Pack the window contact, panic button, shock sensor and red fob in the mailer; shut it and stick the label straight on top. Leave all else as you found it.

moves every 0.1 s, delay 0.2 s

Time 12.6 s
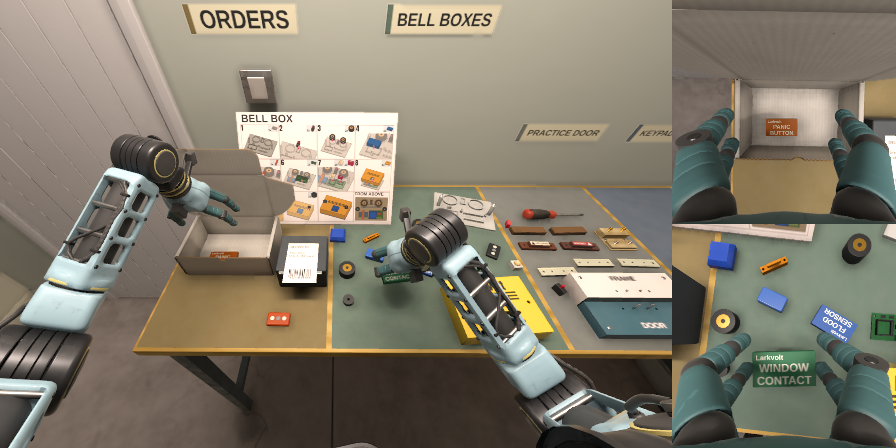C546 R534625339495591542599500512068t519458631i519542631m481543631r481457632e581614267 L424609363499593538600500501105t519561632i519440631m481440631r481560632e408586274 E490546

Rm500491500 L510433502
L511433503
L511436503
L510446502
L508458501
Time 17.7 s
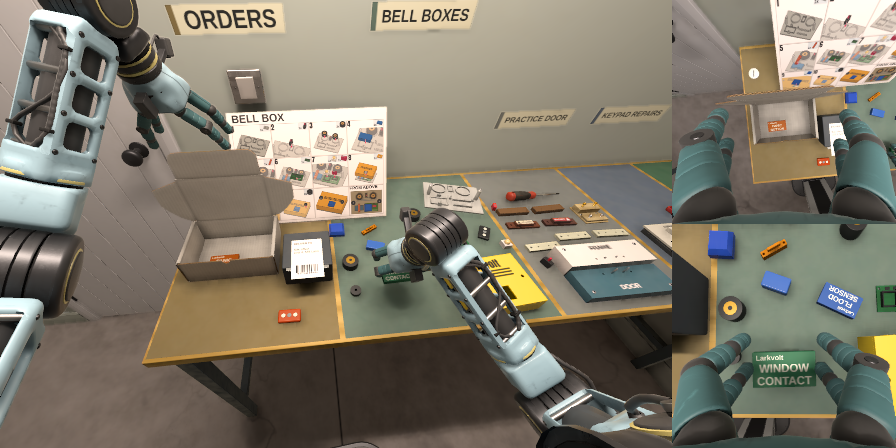C546 R534624339495591542599500512068t519458631i519542631m481543631r481457631e580614266 L431560366500593538600500500112t519566631i519434631m481434631r481566631e416558288 E490546

B498510491
B498510491
B499510491
B499510491
B499510492
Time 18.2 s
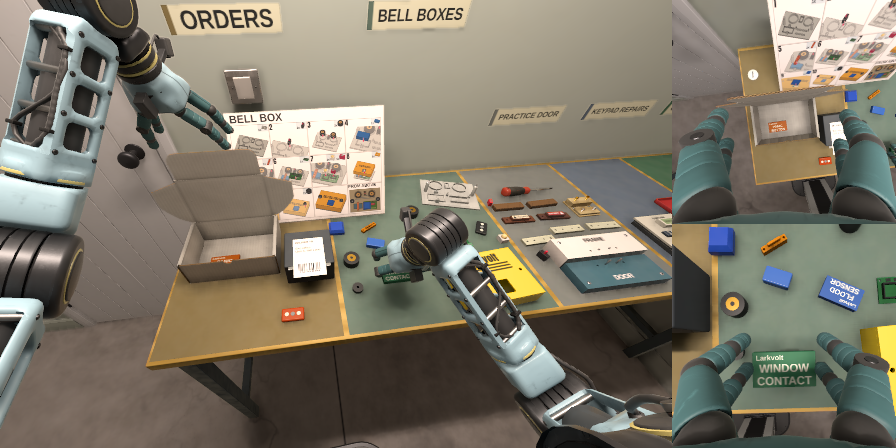C546 R534624339495591542599500512068t519458631i519542631m481543631r481457631e580614266 L431560366500593538600500500112t519566631i519434631m481434631r481566631e417558288 E490546

B499510492
Rr500511500 B499509493
Rm500488500 B499508493
B499506494
B499505495
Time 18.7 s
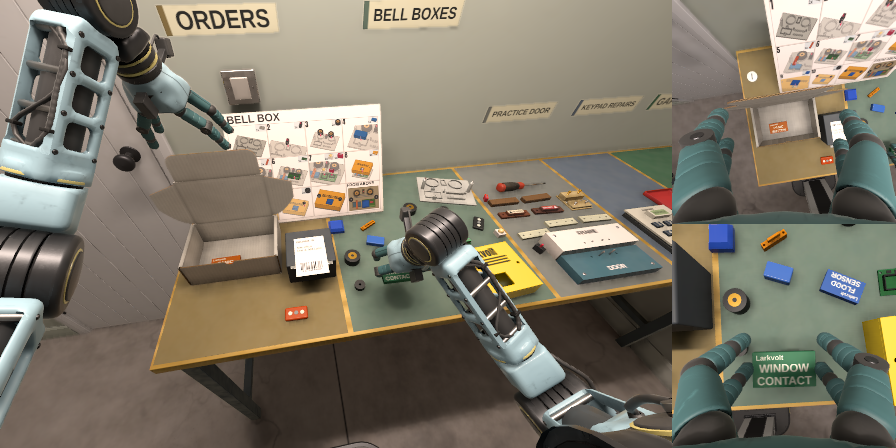C546 R534624339495591542599500512068t519458631i519542631m481543631r481457631e581614267 L431560366500593538600500500112t519566631i519434631m481434631r481566631e417558288 E490546

B499504497
Rm500489500
B500501499
hold
Rr500512499 B500502498
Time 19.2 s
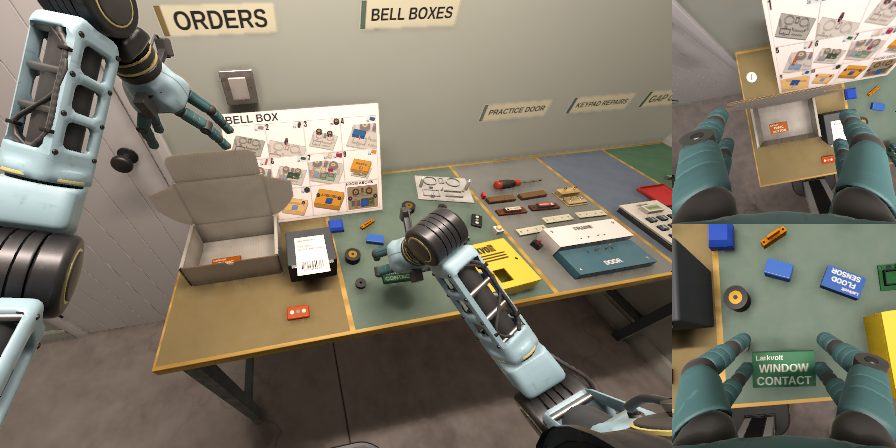C546 R534624339495591542599500512068t519458631i519542631m481542631r481457631e581614267 L431560366500593538600500500112t519566631i519434631m481434631r481566631e417558288 E490546

B500504497
Rm500489499 B499505496
B499506495
B499507494
B499509493
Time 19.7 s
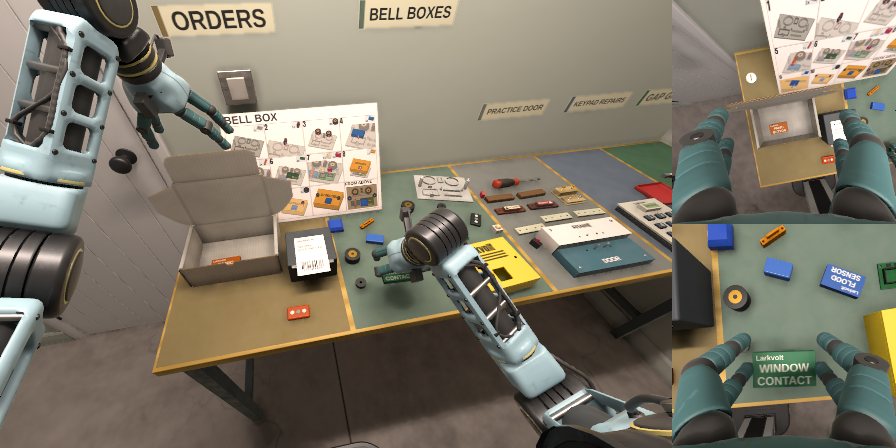C546 R534624339495591542599500512068t519458631i519542631m481543631r481458631e580614266 L431560366500593538600500500112t519566631i519434631m481434631r481566631e417558288 E490546

B499509492
B499510491
B499510491
B499510491
Rm500488499 B499510491
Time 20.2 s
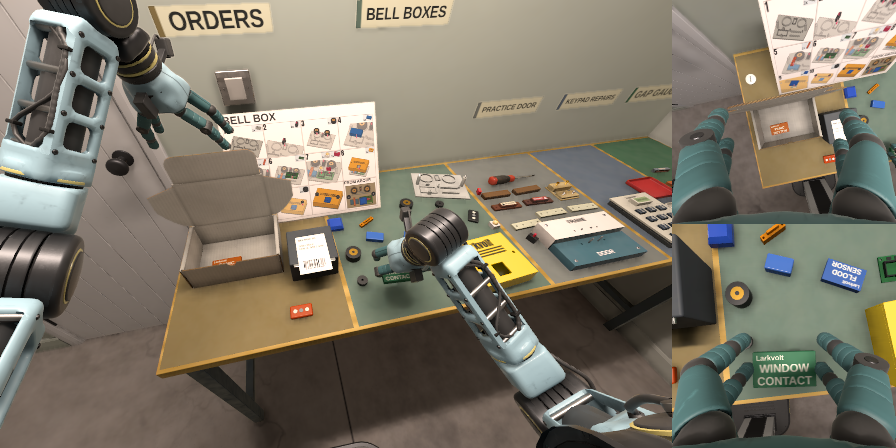C546 R534624339495591542599500512068t519458631i519542631m481543631r481458631e580614266 L431560366500593538600500500112t519566631i519434631m481434631r481566631e417558288 E490546

B498510491
B498510492
B499509493
B499508493
B499507494
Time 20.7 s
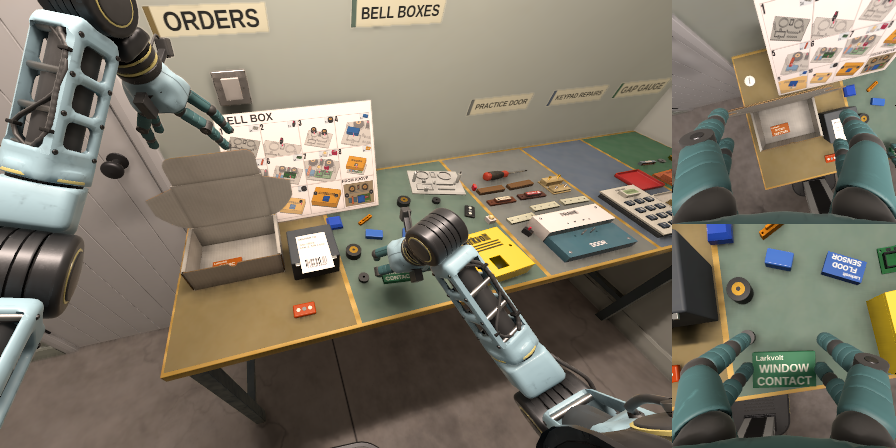C546 R534624339495591542599500512068t519458631i519542631m481543631r481457631e581614266 L431560366500593538600500500112t519566631i519434631m481434631r481566631e417558288 E490546

B499505495
B500504497
B500503498
Rm500488500
B500501499
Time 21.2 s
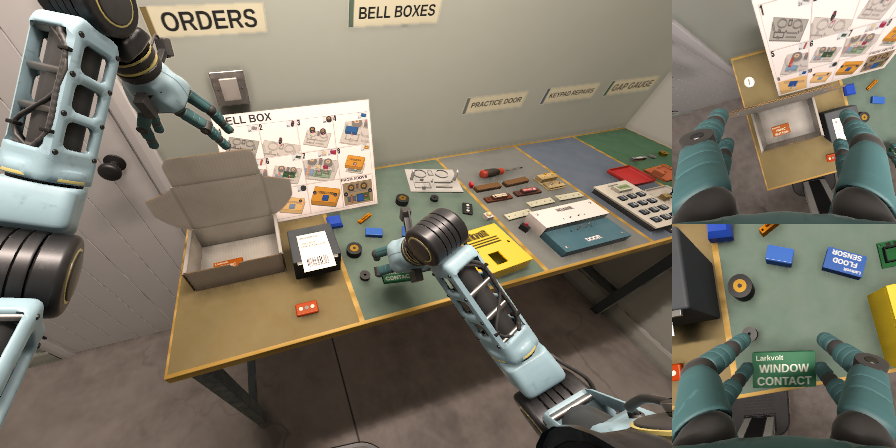C546 R534624339495591542599500512068t519458631i519542631m481543631r481457631e581614267 L431560366500593538600500500112t519566631i519434631m481434631r481566631e417558288 E490546

B500501498
Rr500511500 B499503497
B499505496
B499506495
Rr500512500 B499507494
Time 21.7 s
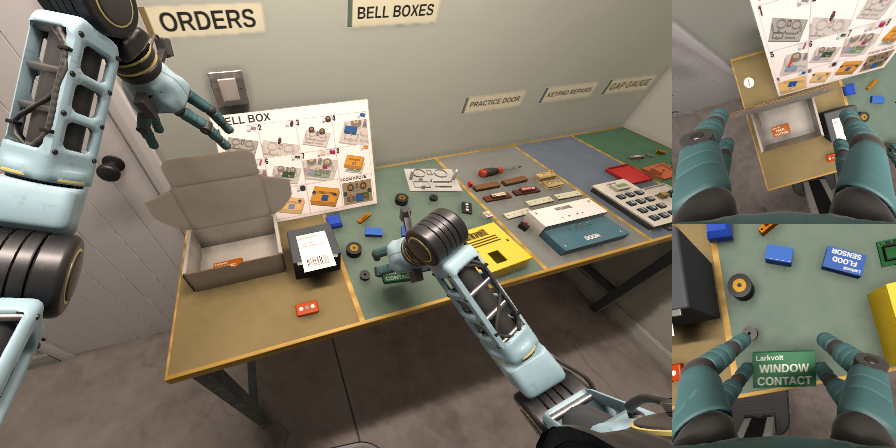C546 R534624339495591542599500512068t519458631i519542631m481543631r481457631e580614266 L431560366500593538600500500112t519566631i519434631m481434631r481566631e417558287 E490546

B499508493
B499509492
B499510492
B499510491
B499510491
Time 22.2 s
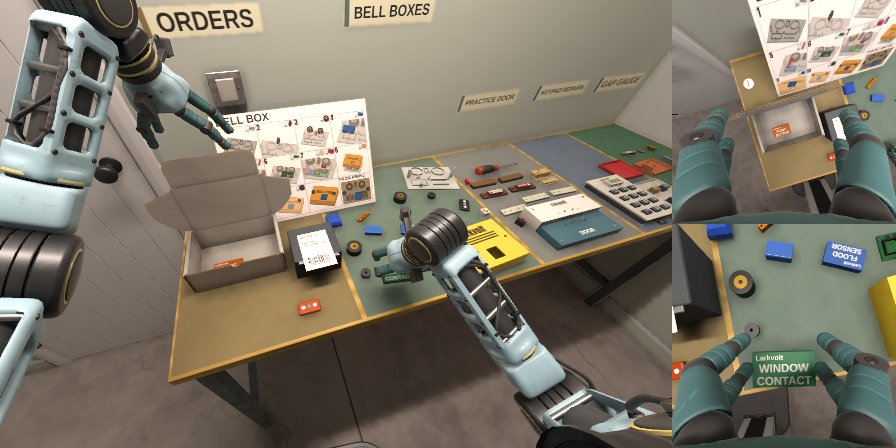C546 R534624339495591542599500512068t519458631i519542631m481542631r481457631e581614267 L431560366500593538600500500112t519566631i519434631m481434631r481566631e417558288 E490546

B499510491
B498510492
B498510492
B499509492
Rm500489499 B499508493
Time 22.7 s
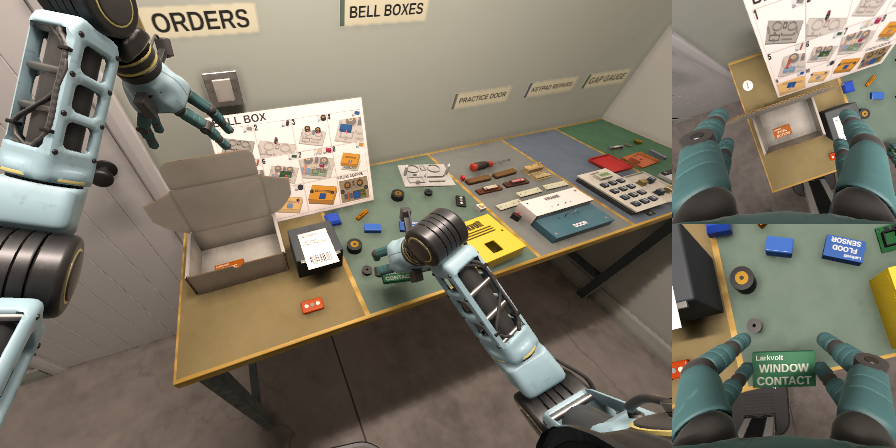C546 R534624339495591542599500512068t519458631i519542631m481542631r481457631e581614266 L431560366500593538600500500112t519566631i519434631m481434631r481566631e417558288 E490546

B499507494
B499506495
B500505496
B500503497
Rr500513499
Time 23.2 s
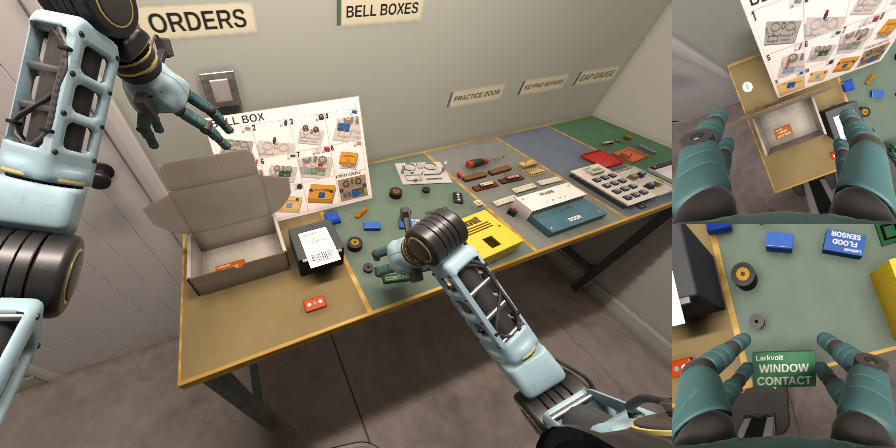C546 R534624339495591542599500512068t519458631i519542631m481542631r481457631e581614267 L431560366500593538600500500112t519566631i519434631m481434631r481566631e417558288 E490546

B500501499
Rm500489500 B500502499
B499503498
Rr500512499 B499504496
B499506495
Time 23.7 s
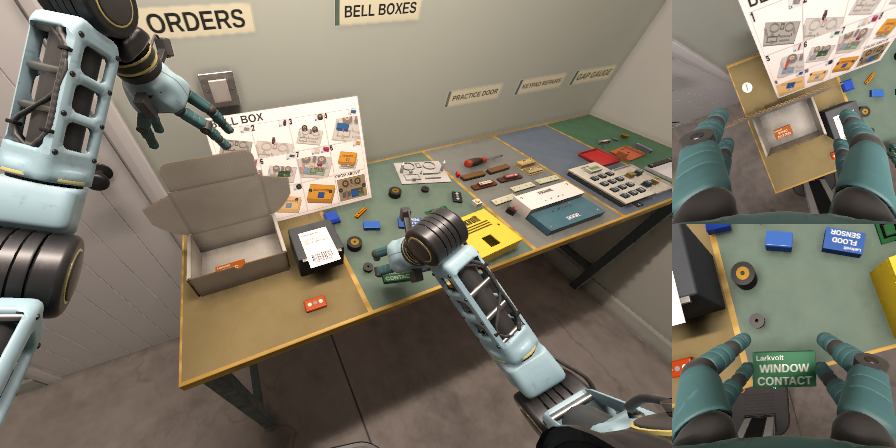C546 R534624339495591542599500512068t519458631i519542631m481543631r481458631e580614266 L431560366500593538600500500112t519566631i519434631m481434631r481566631e416558288 E490546

B499507494
B499508493
B499508493
Rm500487500 B499509492
B499510491
